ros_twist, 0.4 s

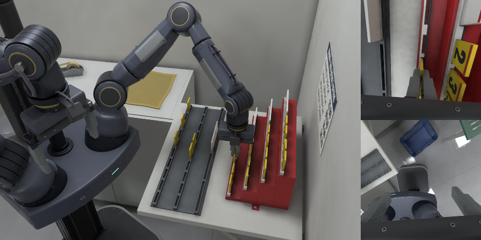R 377 -147 476, 0 0 -100, 0 -100 0, 110. L 461 364 80, 0 0 -100, 90 43 0, 4. Base. Camera 886 -371 978, -50 56 -66, 77 63 -6

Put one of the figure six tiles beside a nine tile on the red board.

right_twist: {linear: {x: 0.000, y: 0.000, z: 0.000}, angular: {x: 0.00, y: 0.00, z: 0.00}}
right_gripper: {position: 0.110}
left_twist: {linear: {x: 0.001, y: 0.001, z: -0.039}, angular: {x: 0.00, y: 0.00, z: 0.00}}
left_gripper: {position: 0.000}
cmd_vel: {linear: {x: 0.000, y: 0.000}, angular: {z: 0.000}}
